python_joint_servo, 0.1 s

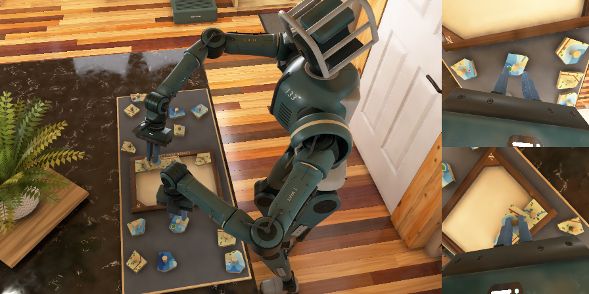R joints 97 1 -109 61 -70 58 -11, 561 85 83, 12 31 -94, 92 -40 -1, 13. L joints 69 58 -68 101 -100 95 -64, 462 305 70, 0 -1 -100, -97 24 0, 27. Torso joints 459. Base. Camera 363 1033 1236, -2 -66 -75, -100 1 2
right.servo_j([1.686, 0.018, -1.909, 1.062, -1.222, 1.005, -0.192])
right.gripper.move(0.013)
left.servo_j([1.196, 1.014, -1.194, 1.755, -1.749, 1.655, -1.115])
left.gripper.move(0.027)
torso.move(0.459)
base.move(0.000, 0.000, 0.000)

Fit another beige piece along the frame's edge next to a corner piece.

right.servo_j([1.661, -0.121, -1.927, 0.865, -1.233, 1.004, -0.074])
right.gripper.move(0.000)
left.servo_j([1.197, 1.012, -1.194, 1.752, -1.748, 1.659, -1.112])
